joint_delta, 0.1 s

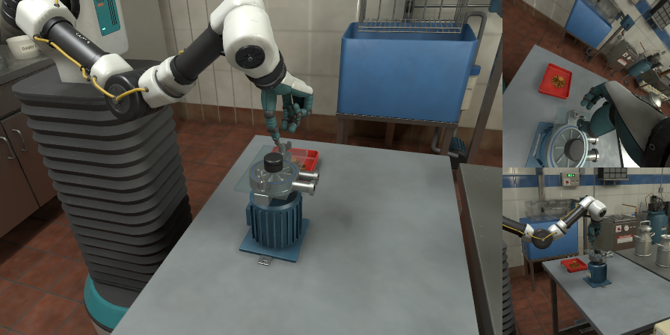R joints 57 14 72 48 -111 -55, 602 -244 222, 0 0 -100, 37 93 0, 27, tips 15 26 124, 24 68 125, 6 68 125, -10 40 66, -21 39 60. Torso joints 340. Base. Camera 754 -887 552, -28 80 -53, 96 29 -6

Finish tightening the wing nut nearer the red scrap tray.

R484499492495518485501t500500500i500500500m500499499l500500500 B500500500
